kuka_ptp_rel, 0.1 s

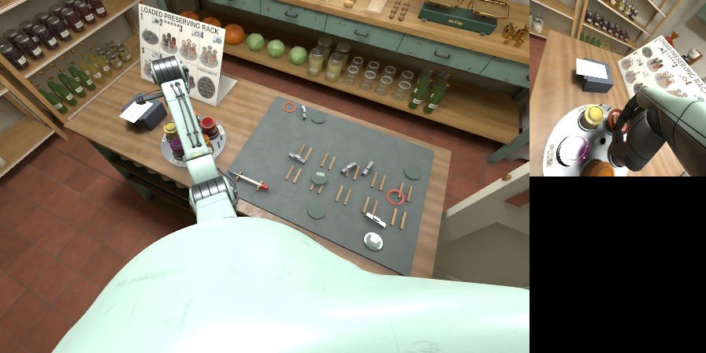R joints -6 39 80 0 -89 -1, 770 88 141, -12 -2 -99, 99 11 -12, 0, tips 22 45 129, 25 65 130, 8 54 78, -13 50 70. Torso joints 653. Head -17 60. Camera 94 -19 796, 48 -14 -87, -29 -96 0

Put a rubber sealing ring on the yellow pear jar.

PTP_REL {A1 -0.97, A2 0.49, A3 -2.29, A4 0.08, A5 1.62, A6 -0.41}
